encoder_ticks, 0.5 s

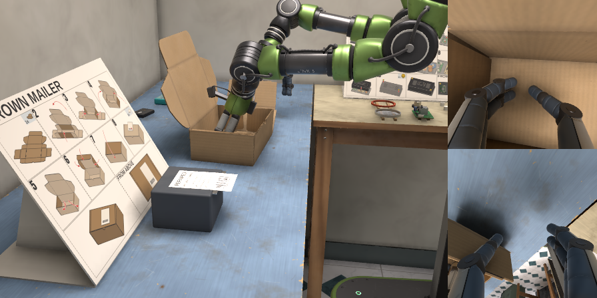R joints 15 -7 107 37 -79 134, 443 -229 894, -8 16 -98, -82 -57 -3, 74, tips 0 -42 152, 12 48 151, -12 49 152. L joints -15 9 78 33 -69 79, 566 53 823, 36 7 -93, -18 -97 -14, 18, tips 0 18 146, 12 -17 147, -12 -18 147. Torso joints 722. Base. Camera 431 1221 1252, 10 -93 -35, -99 -11 -1
2216,1967,3270,2472,1147,3570,74,0,-42,152,12,48,151,-12,49,152,1875,2148,2931,2428,1261,2947,18,0,18,146,12,-17,147,-12,-18,147,722,0,0,2048

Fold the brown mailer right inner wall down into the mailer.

2179,1940,3308,2511,1196,3491,121,0,-76,141,12,64,147,-12,64,147,1871,2152,2908,2424,1273,2944,42,0,41,150,12,-17,147,-12,-17,147,721,0,0,2048
